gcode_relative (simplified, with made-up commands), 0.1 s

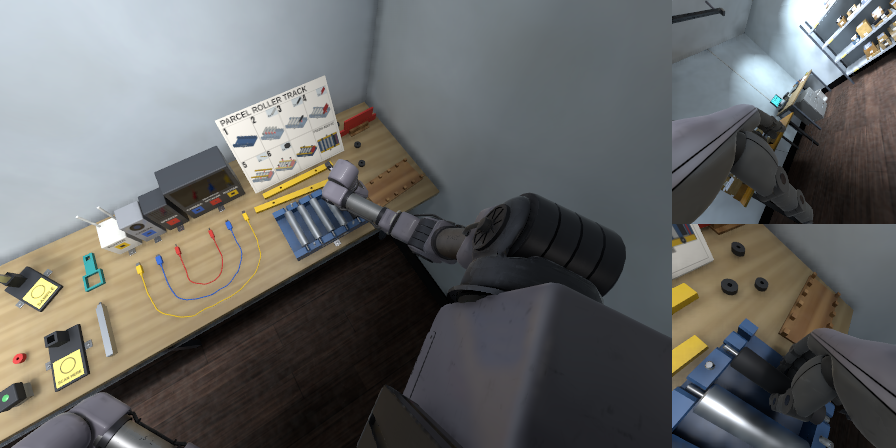R 377 -462 50, 15 31 -94, -46 -82 -35, 26, tips 15 26 124, 22 67 125, 5 67 125, -12 42 56, -28 40 51. L 436 495 297, -26 37 -89, 11 -91 -41, 96, tips 15 12 123, 26 -105 124, 5 -106 125, -16 -106 122, -40 -102 103. Base. Head -60 68. Camera 188 -49 924, 19 -32 -93, -87 -50 0

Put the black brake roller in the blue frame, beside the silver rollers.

T1 G91 G1 X-0.2 Y0.2 Z-0.9 A0.0 B0.0 C0.0 S11.9
